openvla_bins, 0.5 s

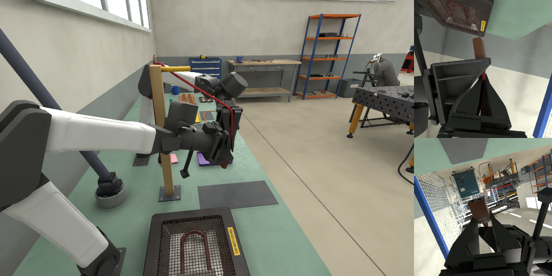R 64 57 610, 87 10 49, -38 -50 78, 27. L 72 31 592, 11 76 -64, 99 -3 13, 6. Camera 513, -1 -90 -44

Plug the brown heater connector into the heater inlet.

127 128 129 128 127 128 59 132 127 130 129 124 125 74
